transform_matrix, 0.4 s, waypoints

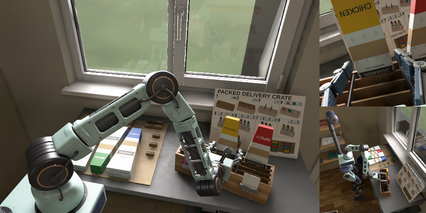R 433 -497 149, 93 -25 -26, -26 -97 0, 97. Base. Camera -342 -384 846, 82 18 -55, 21 -98 -1
matrix: 0.248 -0.258 0.934 0.433 -0.067 -0.966 -0.250 -0.497 0.966 0.000 -0.257 0.149; gripper: 0.097
base: 0.000 0.000 0.000

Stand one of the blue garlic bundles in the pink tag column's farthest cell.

matrix: 0.261 -0.258 0.930 0.413 -0.072 -0.966 -0.248 -0.490 0.963 -0.002 -0.270 0.155
